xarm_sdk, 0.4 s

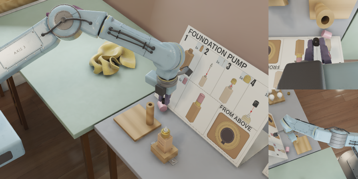R 637 -308 108, 1 1 -100, -20 98 0, 15. Camera 14 -963 1001, 44 58 -68, 79 -61 -1
arm.set_servo_cartesian([636.8, -308.3, 108.2, 179.8, 0.6, -168.5])
arm.set_gripper_position(172)

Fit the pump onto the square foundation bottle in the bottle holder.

arm.set_servo_cartesian([619.7, -326.8, 127.4, 180.1, 0.8, -133.6])
arm.set_gripper_position(0)
